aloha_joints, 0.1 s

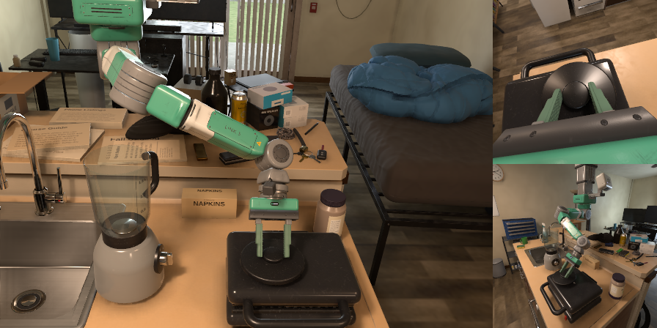R joints 76 98 -119 84 58 -72 -69, 424 -503 163, -1 -65 -76, -100 1 0, 50. Torso joints 372. Base. Camera 296 -1264 801, 6 88 -48, 100 -4 5
[1.333, 1.704, -2.073, 1.470, 1.019, -1.253, -1.203, 0.45, 0.372, 0.000, 0.000, 0.000]

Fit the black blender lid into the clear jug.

[1.343, 1.751, -2.041, 1.509, 1.057, -1.289, -1.209, 0.36, 0.372, 0.000, 0.000, 0.000]
